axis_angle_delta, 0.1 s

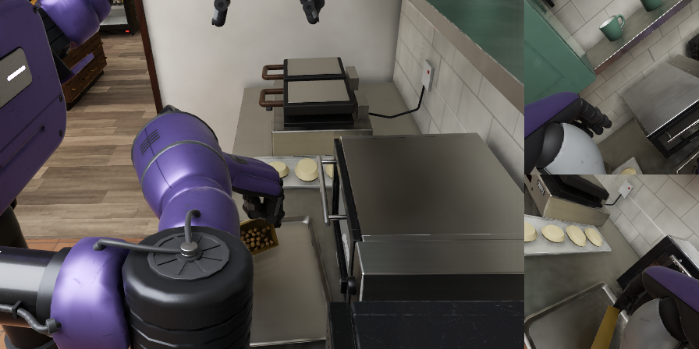R 543 124 88, 3 -5 -100, 87 49 0, 71, tips 26 15 218, 26 147 219, 11 79 109, -18 75 98, -39 73 89. L 593 300 532, 0 0 -100, -100 0 0, 168, tips 26 19 216, 37 -182 218, 7 -183 219, -22 -184 213, -49 -181 180. Camera 638 -681 774, -6 83 -55, 100 4 -5

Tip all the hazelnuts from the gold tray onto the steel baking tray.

right position: 0.6 -0.7 0.0; rotation: 0.87 0.46 -0.15 9.9; gripper: 5.6; thumb: 0.1 1.0 0.0; index: 0.1 -1.0 0.0; middle: 0.0 0.0 0.0; ring: 0.0 0.0 0.0; little: 0.1 -0.1 0.0
left position: 0.0 0.0 0.0; rotation: 0.90 -0.05 0.43 0.1
